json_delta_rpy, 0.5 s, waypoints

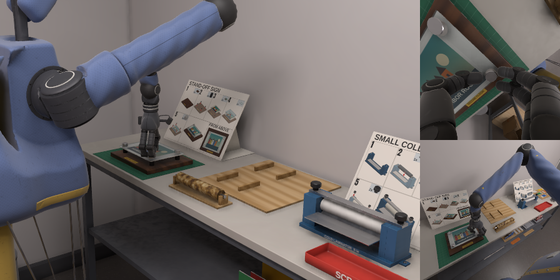R 592 98 62, 0 0 -100, -80 -60 0, 24, tips 0 -25 159, 15 22 160, -15 22 160. Camera -678 -1639 766, 64 71 -29, 74 -67 1

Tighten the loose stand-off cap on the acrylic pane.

{"arm": {"position": {"x": -2.0, "y": 0.4, "z": 0.3}, "rotation": {"roll": 0.6, "pitch": 0.1, "yaw": 57.1}, "thumb": {"thumb_x": 0.0, "thumb_y": 0.1, "thumb_z": 0.0}, "index": {"index_x": 0.0, "index_y": 0.1, "index_z": -0.1}, "middle": {"middle_x": 0.0, "middle_y": -0.6, "middle_z": -0.1}}}
